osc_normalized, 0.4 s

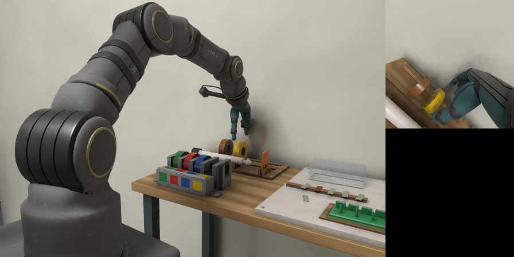R 665 104 81, -1 0 -100, 100 8 -1, 44, tips 13 1 105, 13 78 106, 5 36 62. Base. Camera -190 -418 301, 76 62 -20, 63 -77 0

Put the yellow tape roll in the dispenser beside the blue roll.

[0.004, 0.006, 0.003, 0.000, 0.000, 0.000, -0.09, 0.000, 0.000, 0.000, 0.000, 0.000, 0.000, 0.000, 0.000, 0.000, 0.000, 0.000, 0.000]
